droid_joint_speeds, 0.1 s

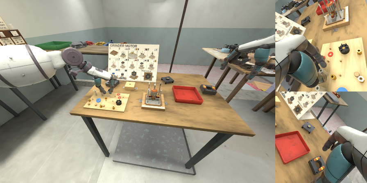R joints -15 104 66 100 105 -65 -6, 725 -450 220, 0 1 -100, 87 49 0, 63, tips 21 1 153, 21 114 155, 9 55 93. L joints 132 64 -95 107 107 -55 -25, 719 238 57, 0 0 -100, -45 89 0, 12, tips 21 -42 153, 34 -75 155, 9 -74 155. Torso joints 277. Base. Head 4 38. Camera 265 6 418, 79 6 -61, 7 -100 0

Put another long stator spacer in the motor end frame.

[0.00, 0.00, 0.00, 0.00, 0.00, 0.00, 0.00, 0.47, 0.000, 0.000, 0.000, 0.000, 0.000, 0.000, 0.000, 0.000, 0.000, 0.00, 0.00, 0.00, 0.00, 0.00, 0.00, 0.00, 0.96, 0.000, -0.014, 0.000, 0.000, 0.024, 0.000, 0.000, 0.025, 0.000, 0.000, 0.000, 0.000, 0.00, 0.00, 0.00]
